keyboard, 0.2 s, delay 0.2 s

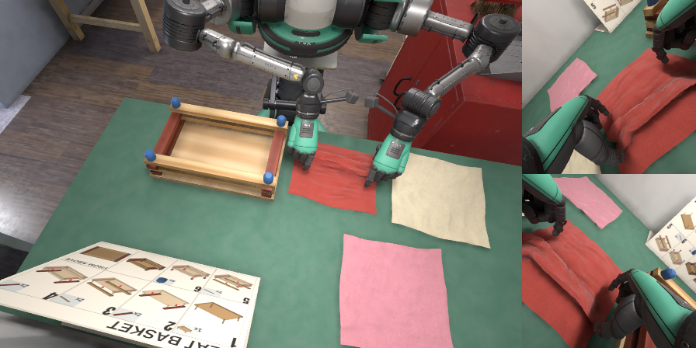R 137 676 434, 3 99 14, -12 14 -98, 44, tips 15 6 124, 15 86 126, 6 44 74, -10 40 66, -21 39 59. L 322 676 380, 4 99 13, 41 -13 90, 48, tips 15 -4 125, 15 -90 126, 6 -44 75, -10 -40 66, -21 -39 60. Base. Camera 1511, 1 88 48, 100 -1 0

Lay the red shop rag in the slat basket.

R> f1 z3 L> f1 x14 thumb 1 -12 0 index 1 13 0 middle 0 0 -2 ring 0 0 -2 little 0 0 -2
